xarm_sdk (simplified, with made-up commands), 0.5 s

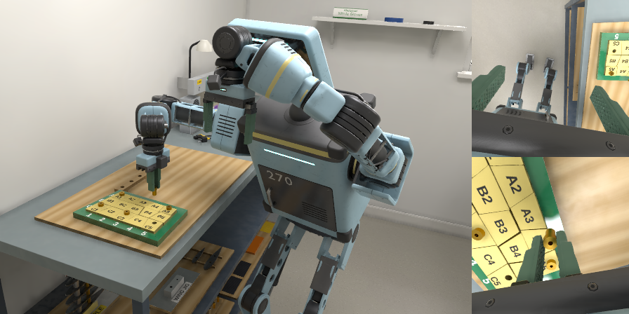R 352 -385 938, -1 0 -100, -99 -13 1, 17. L 431 -35 1225, 1 0 -100, 0 -100 0, 110. Base. Camera 1132 492 1513, -76 -54 -37, -60 80 6
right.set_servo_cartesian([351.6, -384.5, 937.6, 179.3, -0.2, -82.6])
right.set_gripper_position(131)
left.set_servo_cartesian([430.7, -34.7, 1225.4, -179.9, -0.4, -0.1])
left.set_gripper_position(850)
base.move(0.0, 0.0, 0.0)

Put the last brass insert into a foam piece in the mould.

right.set_servo_cartesian([439.1, -291.7, 927.6, 179.7, 0.1, -82.6])
right.set_gripper_position(94)
left.set_servo_cartesian([430.5, -34.6, 1225.4, -179.9, -0.3, -0.1])
base.move(0.0, 0.2, 0.0)
